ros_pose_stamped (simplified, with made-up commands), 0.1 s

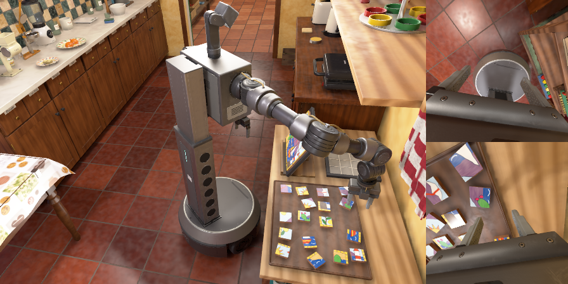R 246 -749 794, 0 0 -100, 62 -78 0, 63. L 294 116 643, 0 0 -100, 0 -100 0, 110. Base. Camera -652 -1136 1826, 39 68 -63, 83 -55 -7
right_pose: {position: {x: 0.2465, y: -0.7490, z: 0.7935}, orientation: {x: 0.944, y: 0.330, z: 0.000, w: 0.000}}
right_gripper: {position: 0.0633}
left_pose: {position: {x: 0.2943, y: 0.1164, z: 0.6433}, orientation: {x: 1.000, y: 0.000, z: 0.000, w: 0.000}}
left_gripper: {position: 0.1100}
base: {forward: 0.0000, left: 0.0000, turn_left: 0.000}

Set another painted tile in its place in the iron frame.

right_pose: {position: {x: 0.1882, y: -0.7875, z: 0.7909}, orientation: {x: 0.948, y: 0.320, z: 0.001, w: 0.000}}
left_pose: {position: {x: 0.2945, y: 0.1164, z: 0.6432}, orientation: {x: 1.000, y: 0.000, z: 0.000, w: 0.000}}
base: {forward: 0.0001, left: 0.0000, turn_left: 0.000}
